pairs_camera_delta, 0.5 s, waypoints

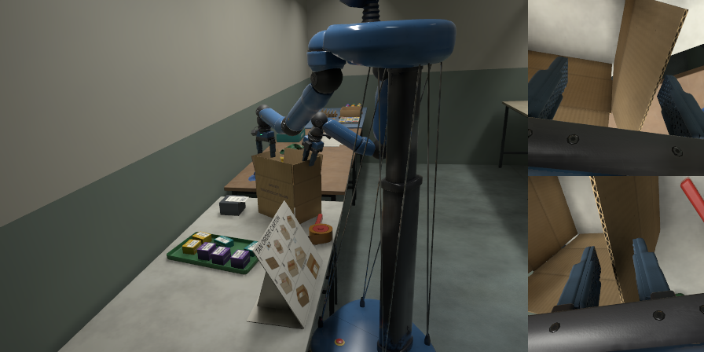R 217 -73 1943, -17 83 54, 64 51 -58, 36. L 12 -119 2117, 7 95 30, -66 -19 73, 94. Base. Camera 850, -7 -95 -30

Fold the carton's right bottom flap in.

R: position x=-29 y=-4 z=+34 rotation rx=+0.0 ry=+0.2 rz=+0.0 | L: position x=+30 y=+9 z=-33 rotation rx=+0.1 ry=+0.0 rz=+0.0 | base forward=+0 left=+0 turn_left=+0.0
